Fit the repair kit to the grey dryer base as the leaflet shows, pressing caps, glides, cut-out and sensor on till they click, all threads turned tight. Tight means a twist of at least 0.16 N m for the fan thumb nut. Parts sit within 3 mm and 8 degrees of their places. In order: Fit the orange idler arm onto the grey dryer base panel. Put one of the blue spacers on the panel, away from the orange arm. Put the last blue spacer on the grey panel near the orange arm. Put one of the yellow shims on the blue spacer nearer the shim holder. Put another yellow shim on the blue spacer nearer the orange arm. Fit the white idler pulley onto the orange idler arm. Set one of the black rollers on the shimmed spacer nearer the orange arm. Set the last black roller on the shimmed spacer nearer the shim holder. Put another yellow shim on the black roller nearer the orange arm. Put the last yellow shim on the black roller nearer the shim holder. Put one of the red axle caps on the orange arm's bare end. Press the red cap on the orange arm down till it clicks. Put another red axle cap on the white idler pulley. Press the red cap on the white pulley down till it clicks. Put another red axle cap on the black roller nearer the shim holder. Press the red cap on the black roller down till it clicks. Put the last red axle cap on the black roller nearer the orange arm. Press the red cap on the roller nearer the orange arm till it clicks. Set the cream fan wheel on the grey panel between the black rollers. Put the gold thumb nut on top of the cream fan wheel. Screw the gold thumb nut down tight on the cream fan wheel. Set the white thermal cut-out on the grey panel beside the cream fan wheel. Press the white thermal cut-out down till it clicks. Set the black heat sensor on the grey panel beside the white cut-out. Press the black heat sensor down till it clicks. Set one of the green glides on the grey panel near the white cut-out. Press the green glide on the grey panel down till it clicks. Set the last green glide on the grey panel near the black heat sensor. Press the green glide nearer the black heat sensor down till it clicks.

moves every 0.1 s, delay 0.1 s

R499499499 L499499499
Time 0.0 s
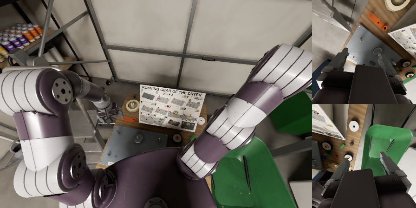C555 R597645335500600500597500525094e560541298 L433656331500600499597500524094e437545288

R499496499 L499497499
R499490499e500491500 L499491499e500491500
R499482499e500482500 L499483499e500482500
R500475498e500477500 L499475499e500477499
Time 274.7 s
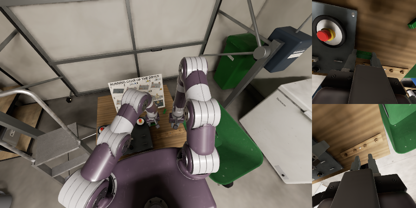C555 R527697342500600491600500500026e528571338 L488712349500600501597500523043e473593319

R487508541499466503500 L463494457499499500500
R488508539500467503508 L469503462
R488507538501468503500 L479510475
R487508541503468504508 L489513486
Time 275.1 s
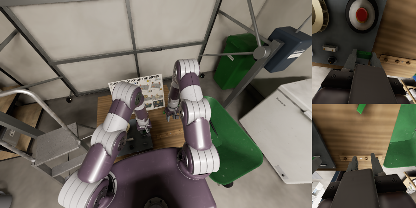C555 R522701359501599488589504545041e524578344 L474711333500600500597500523043e468585319

R487509542504468504500 L495511494
R487512544506469503506 L499507498
R487518544508469503500 L500503499
R489521535508476502500 L500501499
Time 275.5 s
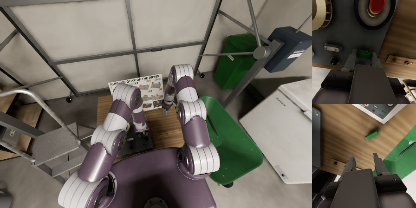C555 R517706376501600492559506580055e522587347 L471715330500600499597500523043e467589321

R493522519505485501500
R497516506503494500500
hold
R500501498
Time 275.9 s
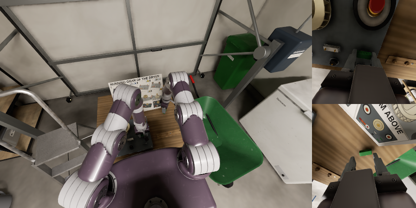C555 R514714386500600499538501593055e520598349 L471716330500600499597500523043e468589321

hold
L499499499
hold
hold
hold
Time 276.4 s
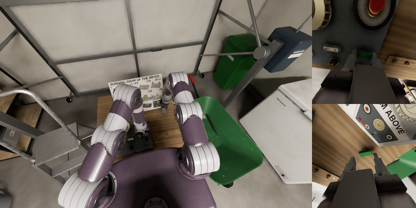C555 R514715386500600500538500593055e520598349 L471716330500600499597500523043e467589321

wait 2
L499503498
L499506497
L499506498
L499505499
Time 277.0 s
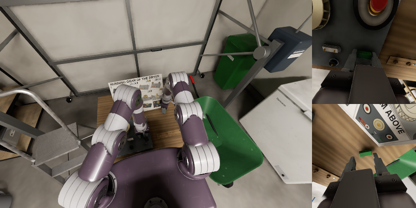C555 R514715386500600500538500592055e520598349 L471718329500600499597500523043e468591321

L499504499
L499504499
hold
hold
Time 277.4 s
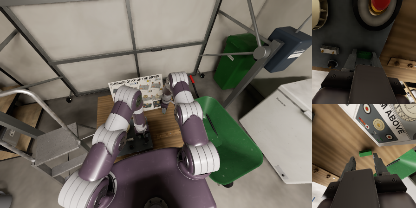C555 R514715386500600500538500592055e520598349 L471720329500600499597500523043e468593322

L500499499
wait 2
L499502499
L499504499
L499503499
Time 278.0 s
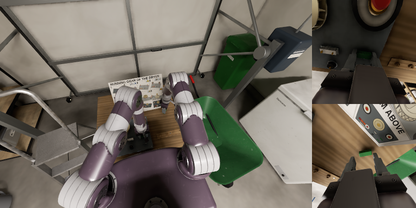C555 R514715386500600500538500592055e520598349 L471720329500600499597500523043e468593322

hold
hold
L499500499500500500510
L499498499501500500509
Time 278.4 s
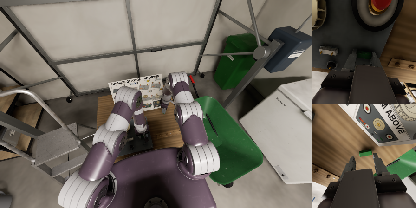C555 R514715387500600500538500592055e520598350 L471720330500600499597500523043e468594322

L499491499
L499484498
L500487499
hold
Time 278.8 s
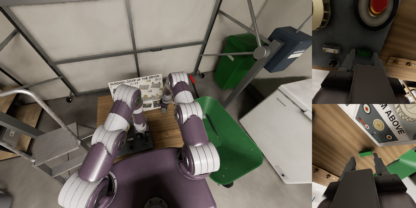C555 R514715386500600500538500592055e520598349 L471717329500600500597500523052e468591321

hold
L499499499
L499499499500500500460
L499499499500500500460
L500499499500500500460
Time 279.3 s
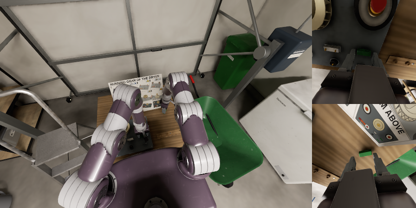C555 R514715386500600500538500592055e520598349 L471716330500600500597500523048e467589321

L500499499500500500489
hold
hold
L499500499
L499502499
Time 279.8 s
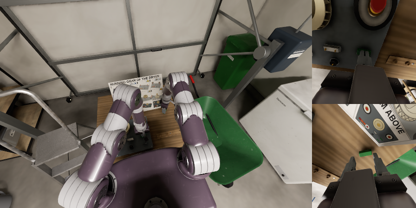C555 R514715386500600500538500592055e520598349 L471716330500600500597500523002e467589321

L499505498
hold
hold
hold
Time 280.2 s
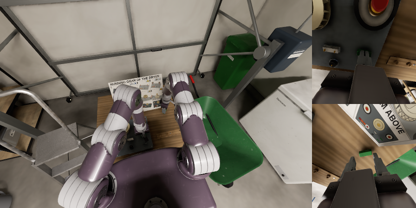C555 R514715386500600500538500592055e520598349 L471717329500600500597500523002e467591321

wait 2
L500504500
L500507500
L500510500
L500512499
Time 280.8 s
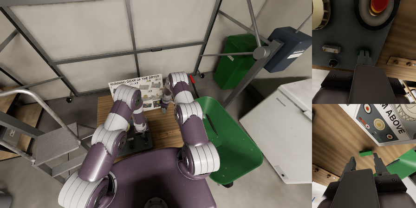C555 R514715387500600500538500592055e520598350 L471718330500600500597500523002e468591322

L500512500
L500511500
L500506500
L500501499
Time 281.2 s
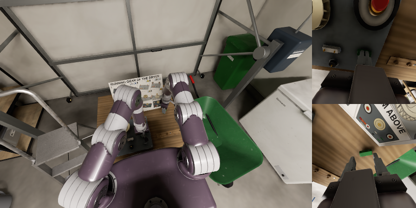C555 R514715387500600500538500592055e520599351 L471718331500600500597500523002e467591323

hold
L500500499
hold
hold
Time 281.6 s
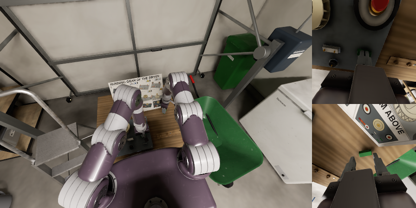C555 R514715386500600500538500592055e520598349 L471718329500600500597500523002e468591321

R501502500500499500500
R503505500
R504506500500498500500
R504507500
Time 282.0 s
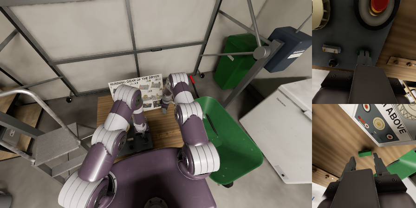C555 R515716387500600500537500593055e521599350 L471718329500600500597500523002e468591321

R502514500
R501520499
R500515499
hold
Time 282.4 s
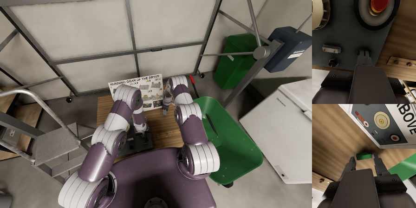C555 R516723387500600499536501593055e522605350 L471718329500600500597500523002e468591321

hold
R499499499501500500460
R499499499501500500460
R499499499500500500460
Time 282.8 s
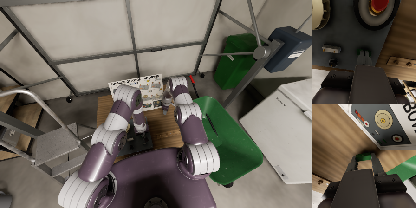C555 R516723387500600500536500593043e522606351 L471718329500600500597500523002e468591321

R500499499500500500490
R500499499500500500490
R500499499500500500490
hold
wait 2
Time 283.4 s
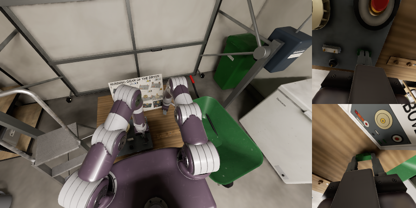C555 R516723387500600500536500593043e522606351 L471718329500600500597500523002e468591321

hold
R499489498500501500500 L498492499
R497480494500503500500 L495483498
R490472482500507500500 L481474495
R481471467500512500500 L466471491
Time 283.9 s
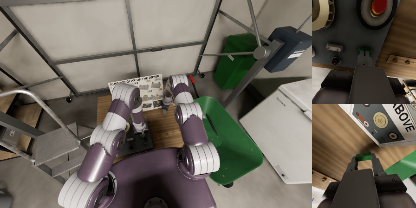C555 R515718385500600500539500592043e521602350 L469713329500600500597500523002e466588320

R474479455500515500500 L455474487
R471489449499517500500 L449479484
R471495448499519500500 L447481484
R473496450499519500500 L448481486
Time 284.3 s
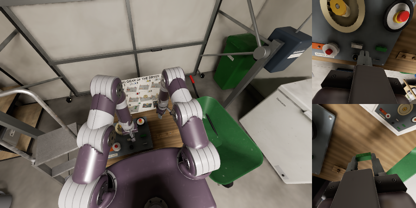C555 R505711368500600501558499581043e514589346 L451703325501600500597499523002e453577320

R474496451499519501500 L449481486
R474496451499520501500 L452482486
R474497452500519500500 L463486489
R473497451500519500500e464495478 L474490492
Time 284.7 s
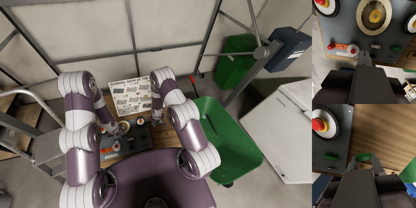C555 R495710348499600500578500562043e502584339 L432696319501600500597499523002e433569317

R472496452499519500500e463495475 L487494496e490496496
R471496451499519501500e462496471 Le498499498
R471498450499518501500e463499467
R474502451499516501500e464503464
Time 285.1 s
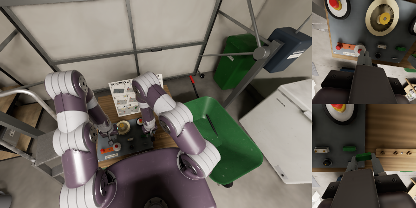C555 R483709328500600501592499539043e486582328 L427694318500600500597500523002e427567314

R479509461499512501500e471510473
R487515474499508501500
R494515487
R498511496
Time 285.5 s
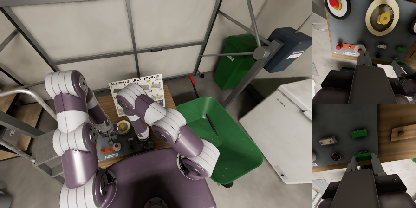C555 R475713315500600500597500524043e474585317 L427694319500600500597500523002e428567315

R500505500
R501502500
R501501499
hold
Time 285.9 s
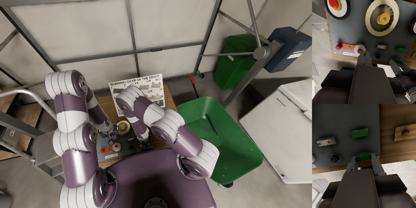C555 R475716314500600500597500524043e472588316 L427694318500600500597500523002e427567314

hold
hold
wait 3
R502499499 L502499499
hold
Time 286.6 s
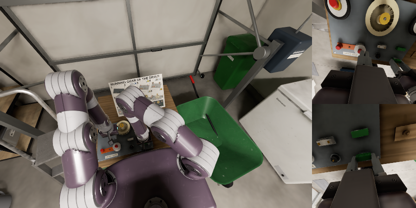C555 R475716314500600500597500524043e472588316 L427694319500600500597500523002e428567314

L502499500
hold
hold
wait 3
R501504501
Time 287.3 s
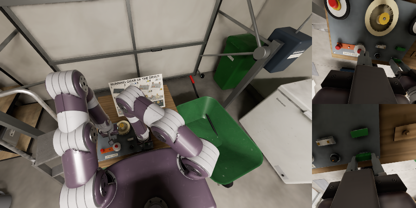C555 R475716314500600500597500524043e472588316 L427694319500600500597500523002e428567315

R502509501
R502508501 L501500499
R501505500
R500504499
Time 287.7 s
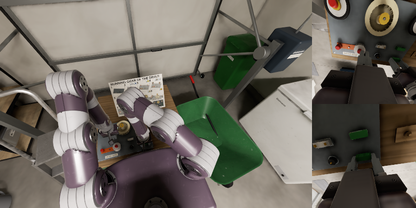C555 R475719315500600500597500524043e472591317 L427694319500600500597500523002e428567314

R500504499
R501504500
R501501500
hold
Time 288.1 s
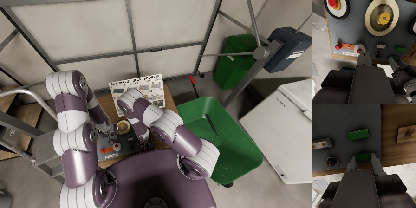C555 R475720315500600500597500524043e472593318 L427694319500600500597500523002e428567315

hold
R501502500
R501504500
hold
hold
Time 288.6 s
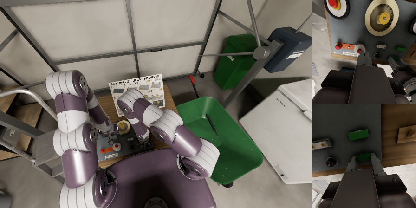C555 R475721315500600500597500524043e472594318 L427694319500600500597500523002e428567315

R501501500500500500510
R501498500500501500509
R500491503
R499484505
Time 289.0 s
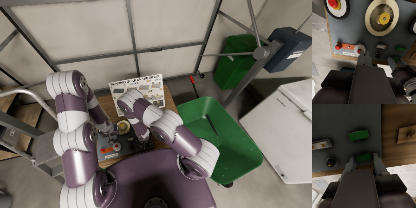C555 R475721315500600500597500524052e472594318 L427694319500600500597500523002e428567315

R500487503
hold
hold
R500500500500499500460
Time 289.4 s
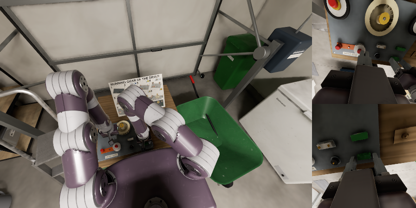C555 R475716316500600500597500523052e473589318 L427694319500600500597500523002e428567315

R500499500500499500460
R501499499501500500461
hold
R501500499
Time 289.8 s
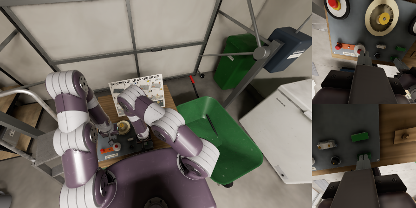C555 R475716316500600500597500524002e473589317 L427694319500600500597500523002e428567315

R501502500
R501505500
hold
R501501499
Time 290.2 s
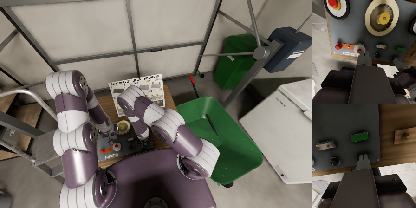C555 R475717316500600501597500524001e473590318 L427694319500600500597500523002e428567315

hold
hold
R501504499
R501507499
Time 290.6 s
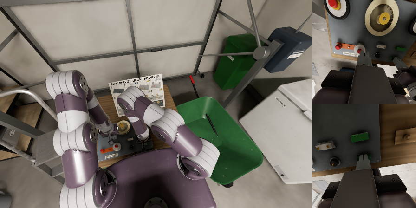C555 R475718316500600501597500524001e473591318 L427694319500600500597500523002e428567315

R501510499
R501511499
R501512499
R501511499
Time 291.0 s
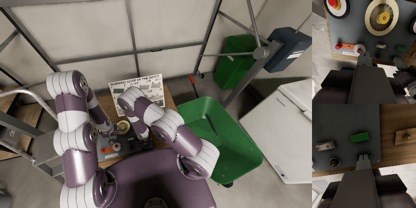C555 R474718317500600501597500524002e472591319 L427695319500600500597500523002e427568316

R500500500
hold
hold
hold
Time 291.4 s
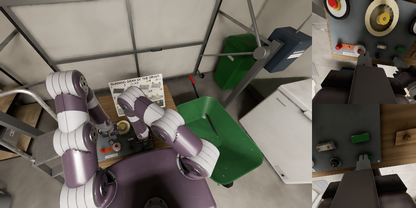C555 R474718317500600500597500524001e473591318 L427694319500600500597500523002e428567314

hold
R501501499
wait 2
R502495499500500500505 L501500499500500500512
R503486499500500500518 L501500499500500500523
